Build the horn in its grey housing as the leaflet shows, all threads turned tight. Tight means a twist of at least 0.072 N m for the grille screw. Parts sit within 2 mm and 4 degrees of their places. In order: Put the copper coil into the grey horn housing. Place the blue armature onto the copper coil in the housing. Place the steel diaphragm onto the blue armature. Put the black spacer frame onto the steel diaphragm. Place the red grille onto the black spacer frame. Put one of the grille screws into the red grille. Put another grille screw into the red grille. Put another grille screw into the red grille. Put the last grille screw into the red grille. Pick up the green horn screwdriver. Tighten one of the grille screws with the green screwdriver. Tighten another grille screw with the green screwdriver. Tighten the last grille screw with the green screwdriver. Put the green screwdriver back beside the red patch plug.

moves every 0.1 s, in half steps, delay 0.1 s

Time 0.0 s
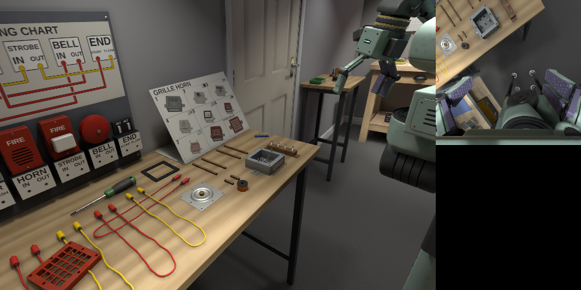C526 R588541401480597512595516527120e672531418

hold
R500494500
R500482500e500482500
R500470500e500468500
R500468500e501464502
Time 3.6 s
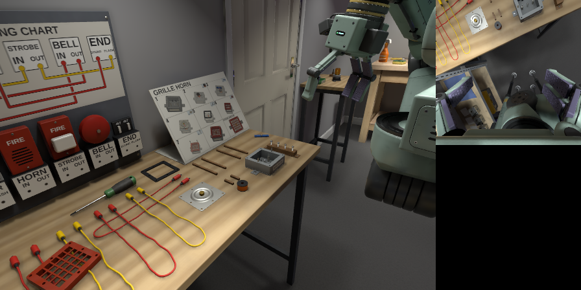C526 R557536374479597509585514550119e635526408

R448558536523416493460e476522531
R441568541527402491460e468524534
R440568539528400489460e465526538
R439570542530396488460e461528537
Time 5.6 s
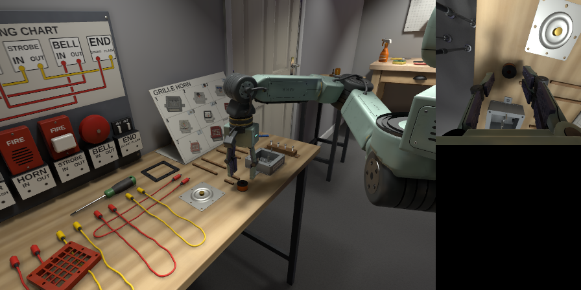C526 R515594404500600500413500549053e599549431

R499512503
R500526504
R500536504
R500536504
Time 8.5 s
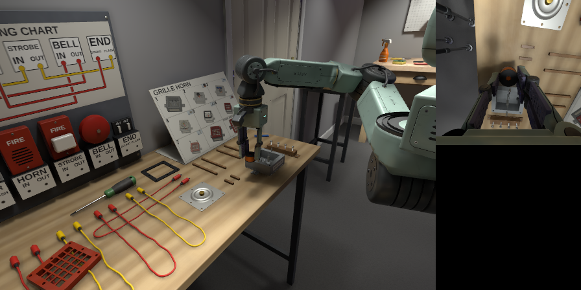C526 R526585419500600499419500559032e616542425

R558500580502510499500e555486471
R552500570500508500500e542502481
R535508551500506500500
R521514530502504499500
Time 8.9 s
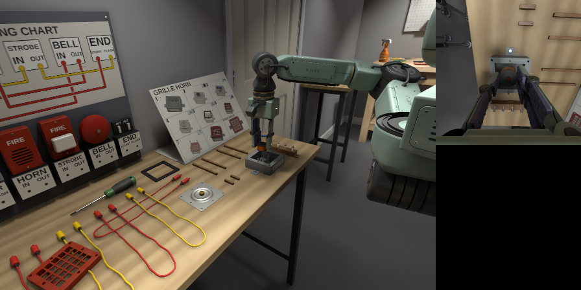C526 R537585435500600499423500564032e625541421

R509512512
hold
hold
hold
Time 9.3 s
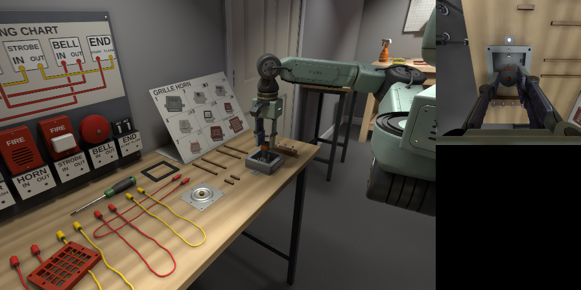C526 R539587437500600500424500565032e626542420

R498512501
R498524501
R498530501
R497528499
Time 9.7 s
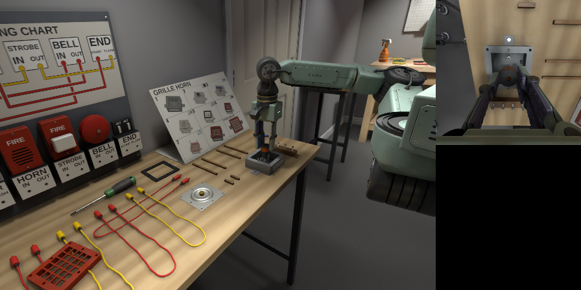C526 R538591437500600500424500565032e626544421

R499526498
R500526500
R500524500
R500524500
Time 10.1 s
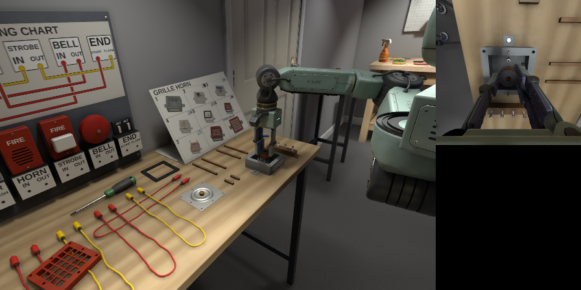C526 R538597437500600500424500565032e626546421

R500524500
R500524500
R500524500
R500520500
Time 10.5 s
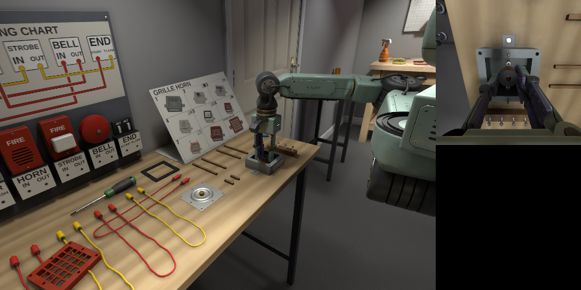C526 R538602437500600500424500565032e627549422

R500512500
hold
hold
R500500500500500500512
hold
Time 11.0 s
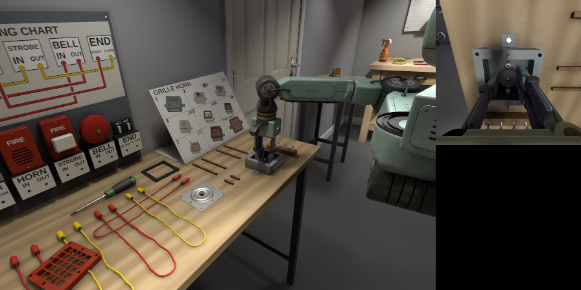C526 R538603437500600500424500565032e627550422

hold
hold
hold
hold
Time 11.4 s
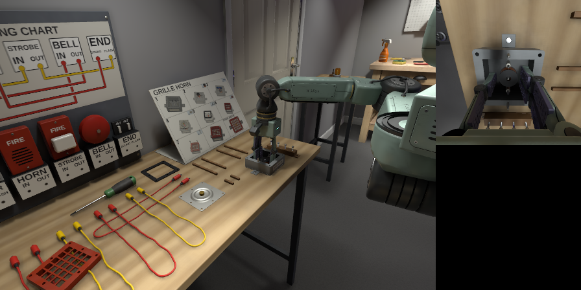C526 R538603437500600500424500565044e627550422

R500482500
R500462500
R500438500505508502500
R502430506512518504500
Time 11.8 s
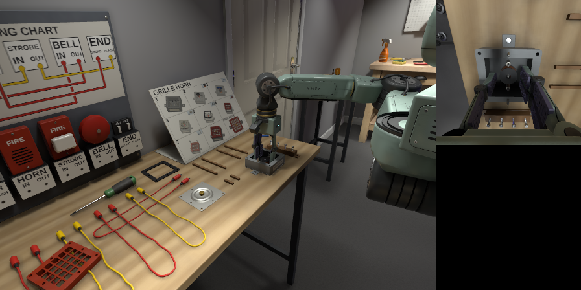C526 R538598437500600501424499565044e627546421

R509432533523536508500
R516448567532552515484
R523474594534556521500
R527492610535556523500
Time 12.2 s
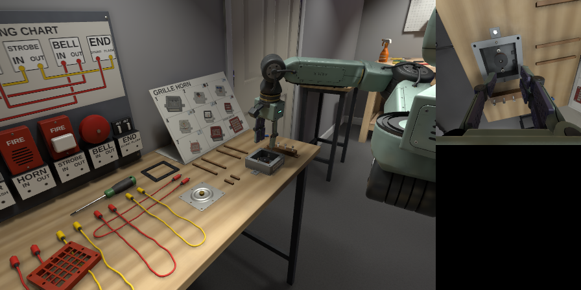C526 R540586446495598519446481582041e632539416

R528502614534552525500
R526504614533550528500
R525508611530548531500
R520512608526546533500
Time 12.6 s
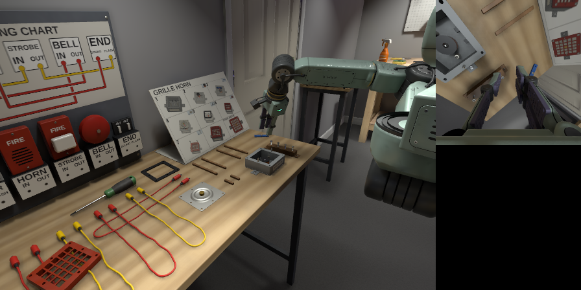C526 R546586469489589543484455588028e638543413

R512518590508532520500
R506524573486518508500
R497530562465508494500
R494534554455504490500
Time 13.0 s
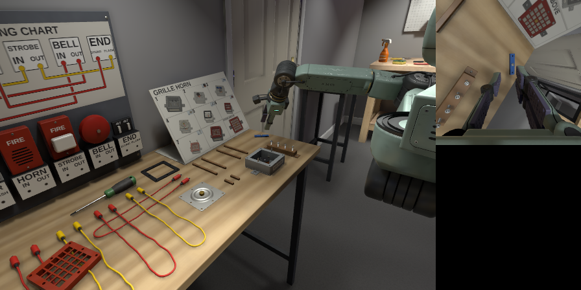C526 R548590486488588545507455589028e632547418

R488536550450500488500
R488536546452500487500
R488532541457498489500
R491526532466500490500
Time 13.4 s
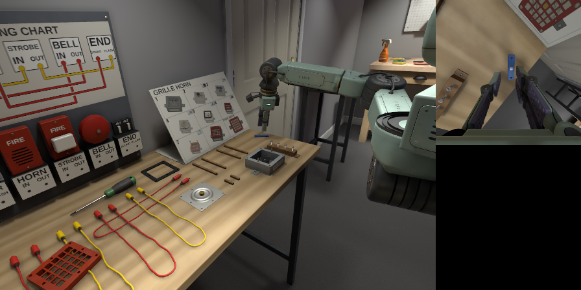C526 R546597497497599512505488599028e610549429

R497516519481500495500
hold
hold
hold
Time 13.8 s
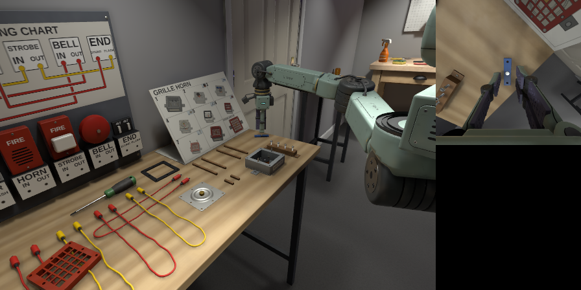C526 R545600500500600500505500600028e602550431

R498500501
hold
R500500500
R502508499499502498500
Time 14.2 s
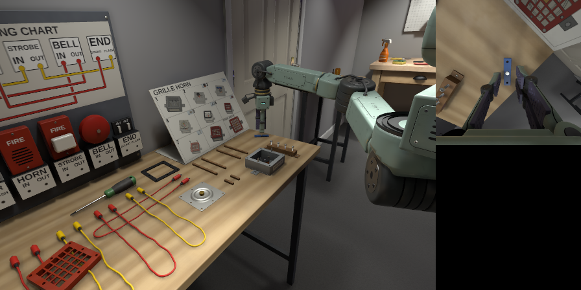C526 R545600500500600500505500600028e603550431

R503516497
R501524497500502500500
R501526497
R500524500
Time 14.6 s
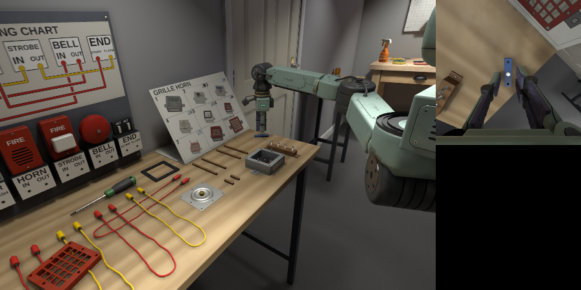C526 R545603499500600500506500600028e604552431

R500520500
hold
R502504499
hold
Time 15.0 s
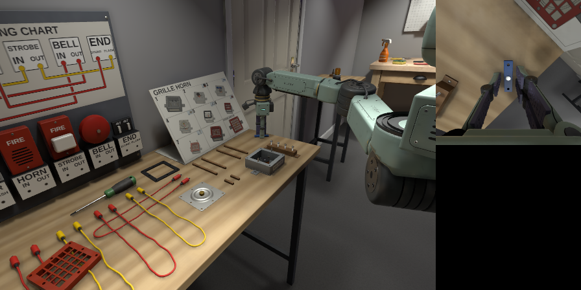C526 R545606499500600500506500600028e604553431

R500500500500500500472
hold
hold
hold
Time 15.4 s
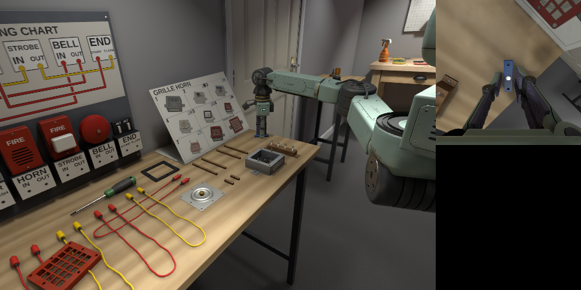C526 R545606499500600500506500600017e604553431

hold
hold
hold
hold
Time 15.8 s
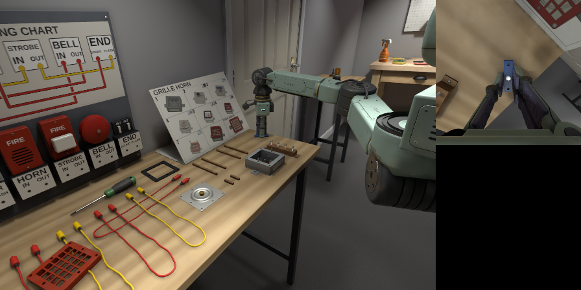C526 R545606499500600500506500600015e604553431

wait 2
R499484498
R498466490500496500500
R496446467500482500500
R495436444500470500500
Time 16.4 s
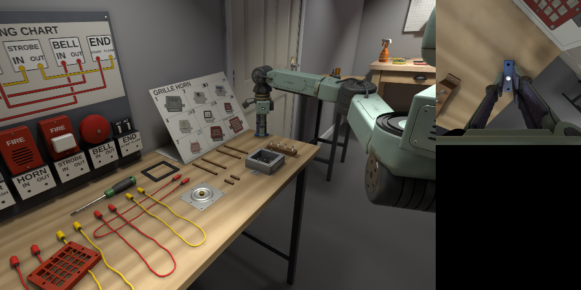C526 R545602498500600500504500600015e606550430

R491434424500460500500
R491440413497458499500
R488456401497456499500e541488484
R487474393497454499500e543496483
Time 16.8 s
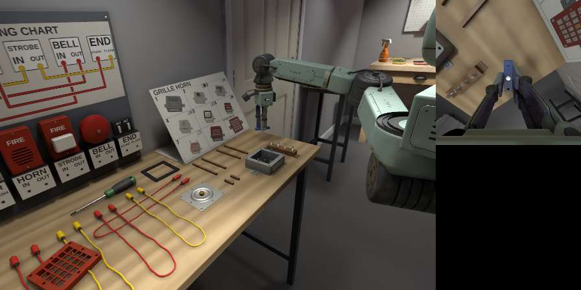C526 R543589482500600501477499597015e614545426

R487490391498456501500e544494480
R488496389498456501500e538474476
R488500389498458501500e532476478
R486502389496458500500e526486483
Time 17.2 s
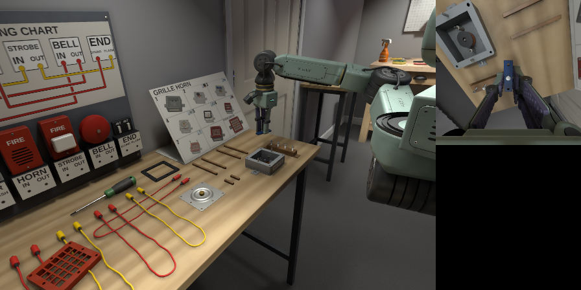C526 R541587460500600502448499585015e623541422

R486502394496458500500
R488506406497462499500
R493516434498476501500
R496526463498488501500
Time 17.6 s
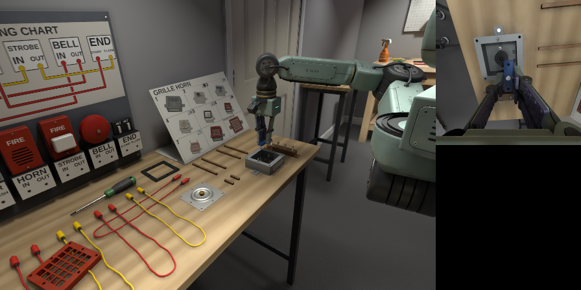C526 R538589439500600501426500567015e626541420

R497520488
hold
hold
R500500500
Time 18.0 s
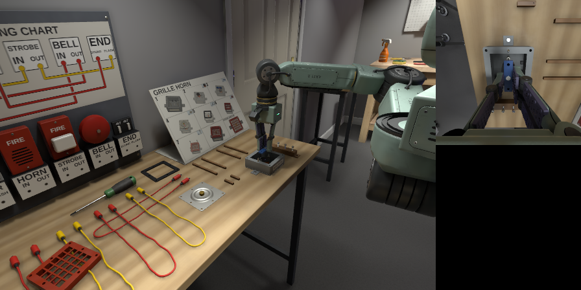C526 R538591437500600500425500566015e626543421

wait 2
R499508498500498500500
R499518498
R498522501
R498522501
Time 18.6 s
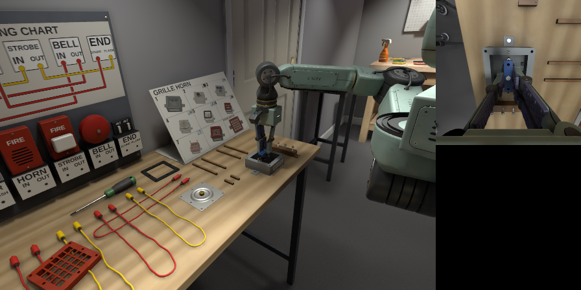C526 R538594437500600500425500566015e626544421

R500522500
R500522500
R500520500
R500516500
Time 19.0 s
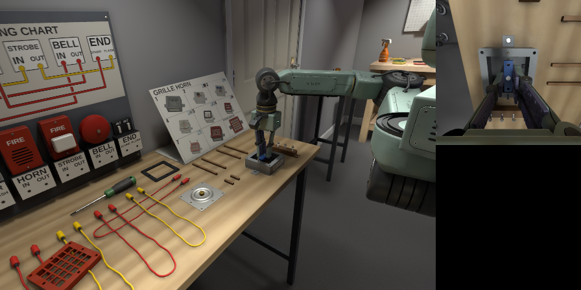C526 R538599437500600500425500566015e626546421

R500510500
hold
hold
R500500500500500500512
hold
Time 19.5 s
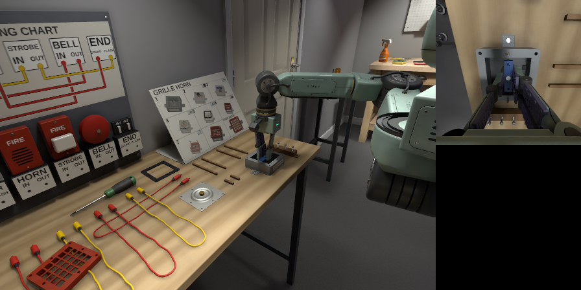C526 R538600437500600500425500566015e626547421

hold
hold
hold
hold
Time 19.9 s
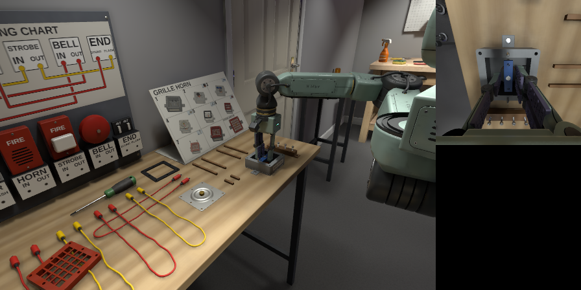C526 R538600437500600500425500566028e626547421

R500482500
R499462498501506502500
R493434492504532509500
R482422481507558517500
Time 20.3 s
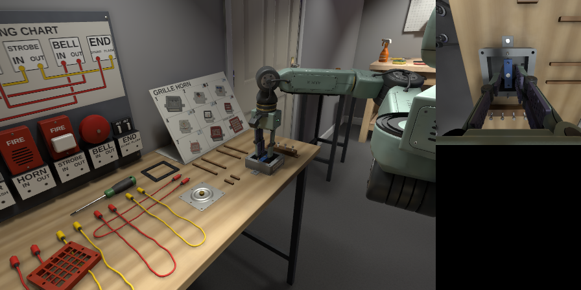C526 R537593437498600501430498572027e627543420

R459440456506572521500
R438474430503574523500
R425494416499574524500
R421496411496574527500e467478509
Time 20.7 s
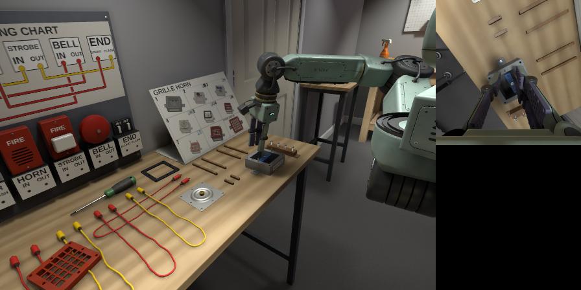C526 R526585424485598509476488596027e625534418

R424496412494572528500e460492518
R425498414492570529500e448502525
R422498413491570532500e435506530
R423498415487568533500e421514534
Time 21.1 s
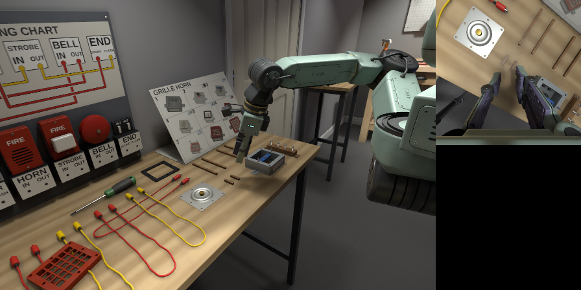C526 R511584407471594516528492596028e614533422

R423504427484568535500e420504526
R425514442481564529500e410506523
R435526466480544504500e396518525
R445536487477518475500e384518518
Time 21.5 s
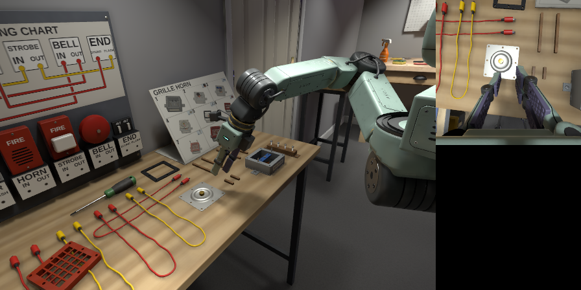C526 R496587394464591519564509576028e595535428

R449546507476502456500e386514511
R453552517475498454500e389518503
R462546517479500463500e409522500
R472534516484500472500e433522499
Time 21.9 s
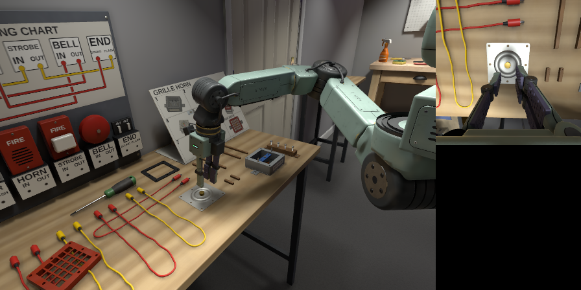C526 R486596397493600503567502574028e574539429

R484518509
R494506502498500494500
hold
hold
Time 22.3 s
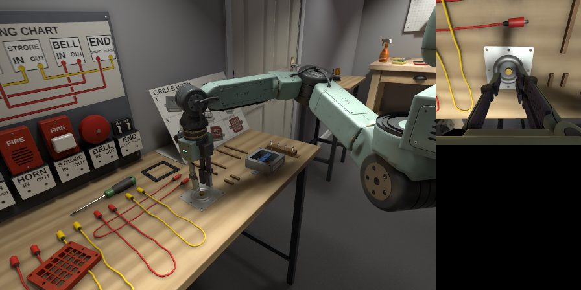C526 R484599398501600500567500574028e568540429

hold
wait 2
R498508501
R498518501
R498524501
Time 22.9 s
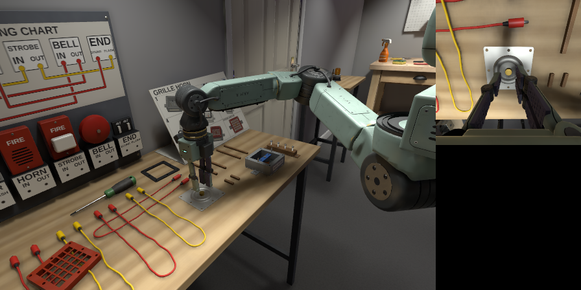C526 R484600398500600500567500574028e568541429

R500524500
R500522500
R500520500
R500512500
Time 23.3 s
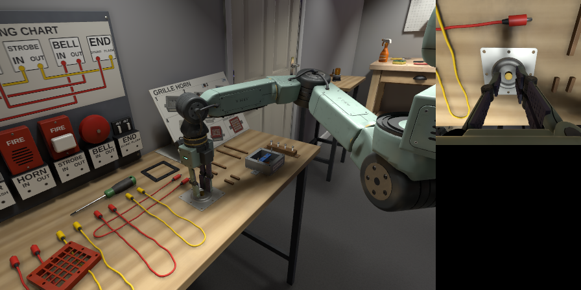C526 R484605398500600500567500574028e568543430

hold
hold
R501500502501502502473
hold
R500500500500500500500
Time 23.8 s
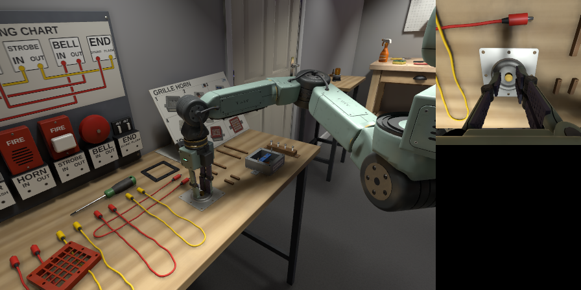C526 R484605398500600500568500574024e569543430

hold
hold
hold
hold
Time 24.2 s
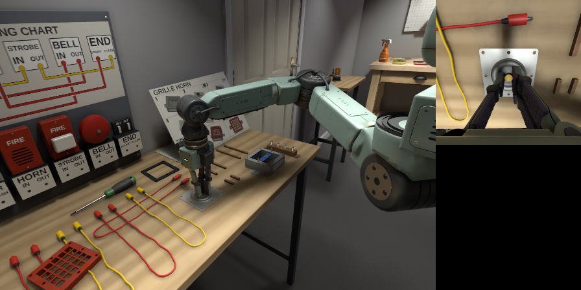C526 R484605398500600500567500574013e568543430

hold
hold
hold
R503484503
R511466506
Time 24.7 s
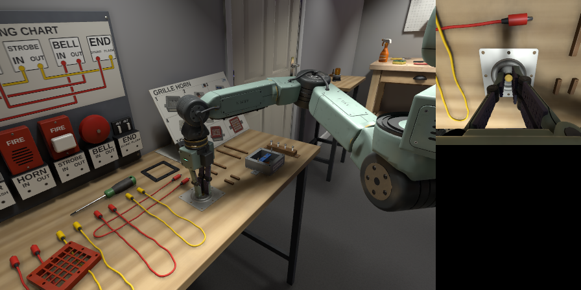C526 R484605398500600500567500574013e569543430

R531444518
R552436529
R569434537
R577442540
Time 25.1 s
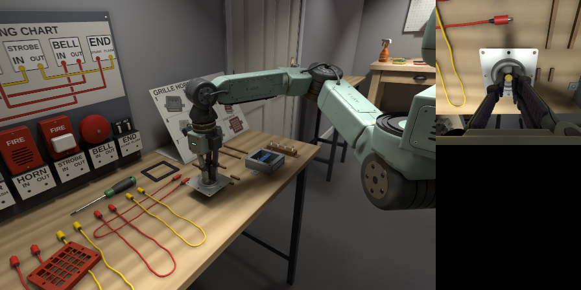C526 R494592403499600500567500574013e580537429

R578456544499498498500
R578472544
R581486545
R582496545e587518491
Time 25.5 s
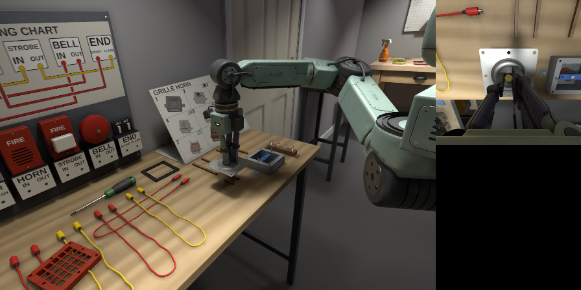C526 R510586412499600500567501574013e598537428

R582500545e584522488
R581502545
R583500546
R582500545500498500500
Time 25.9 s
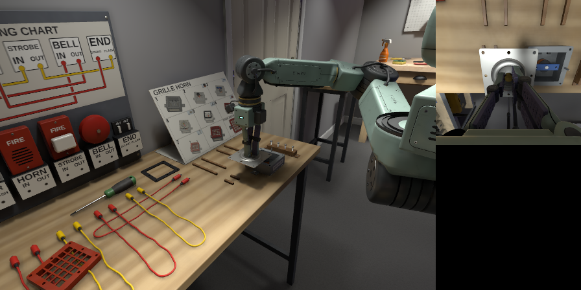C526 R526586421500600500567501575013e615541425

R581500545e579494462
R577500542e569482457
R563498533
R544500523
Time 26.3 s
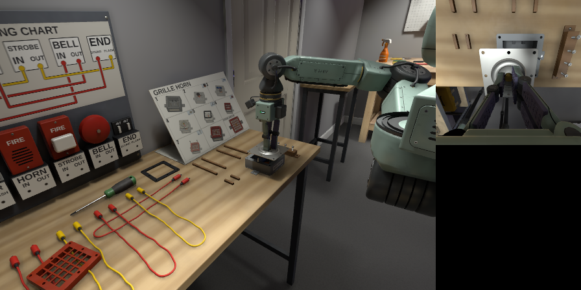C526 R542586430499600499566501575013e630541417

R520500513
hold
hold
R500500500
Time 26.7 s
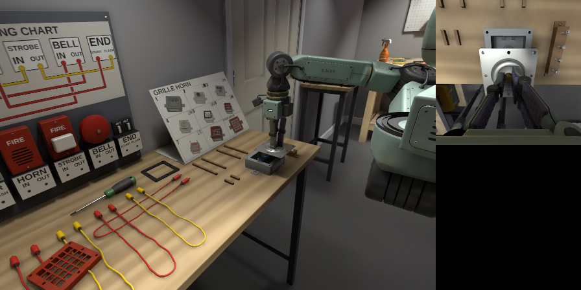C526 R545586431500600500566501575013e632541416

hold
hold
R490504508
R479508517
R469514525
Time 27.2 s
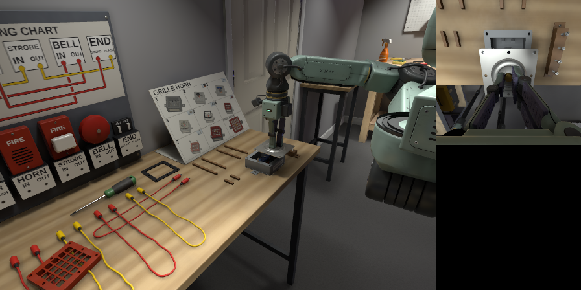C526 R543587433500600499566501575013e631541418

R467518526
R477520518
R488522509
R497524503
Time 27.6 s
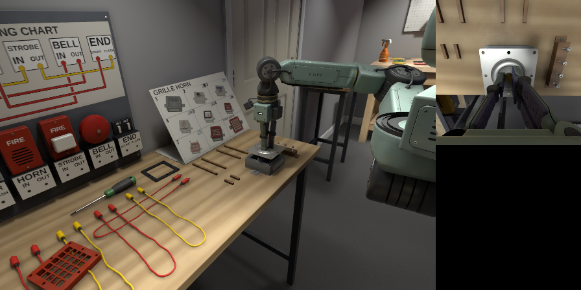C526 R538591437500600499566501575013e626543421

R501526502
R500524500
R500520500
R500512500
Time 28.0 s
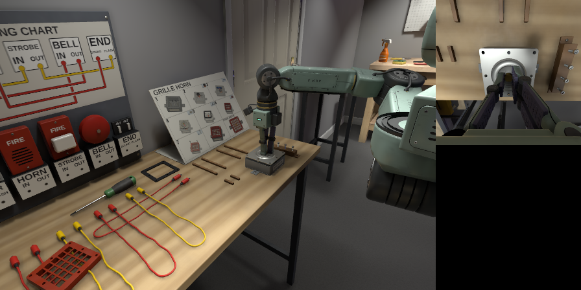C526 R538596437500600500566501575013e626545421

hold
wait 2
R500500500500500500513
hold
hold
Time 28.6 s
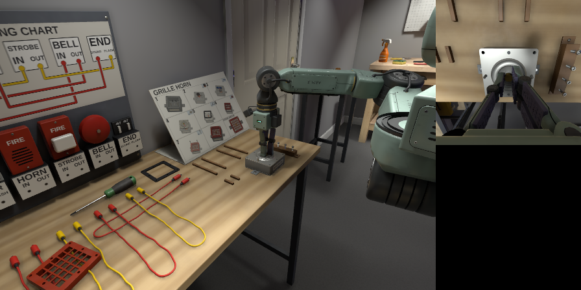C526 R538596437500600500566500575015e627545421

hold
hold
hold
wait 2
R500482500
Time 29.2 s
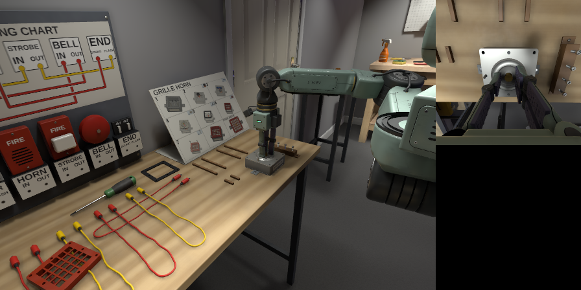C526 R538596437500600500566501575026e627545421

R497462499501506502500
R477448496506526509500
R450448494509548518540
R418466490509560522540
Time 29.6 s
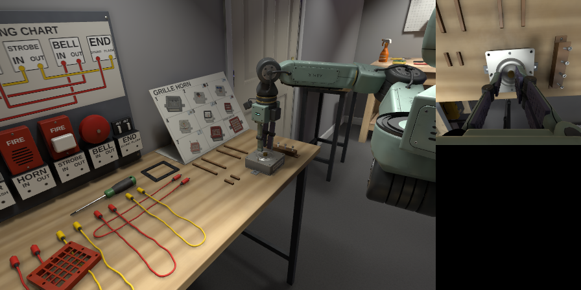C526 R531586436492600505581504558030e625540420

R396488488506564526540
R384504486504562526540
R382506485503562529540
R384504484501560530540e433490520
